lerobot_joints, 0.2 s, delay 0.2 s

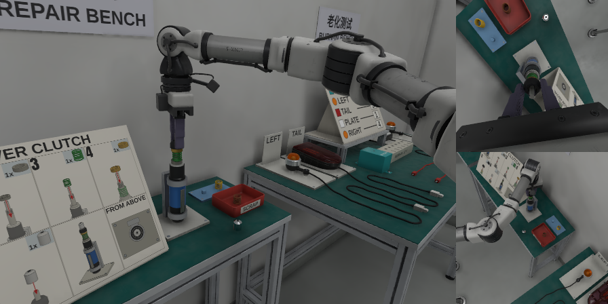R joints 20 102 -91 68 -79 93 140, 850 158 976, 1 0 -100, -100 3 -1, 31. Torso joints 619. Camera 155 354 1204, 85 -41 -33, -42 -91 4
{"j1.pos": 19.9, "j2.pos": 101.9, "j3.pos": -91.3, "j4.pos": 68.0, "j5.pos": -78.8, "j6.pos": 93.0, "j7.pos": 139.8, "grip.pos": 28, "t1.pos": 618.9}

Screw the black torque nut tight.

{"j1.pos": 20.2, "j2.pos": 102.0, "j3.pos": -91.4, "j4.pos": 68.5, "j5.pos": -78.7, "j6.pos": 93.0, "j7.pos": 141.2, "grip.pos": 40, "t1.pos": 618.9}
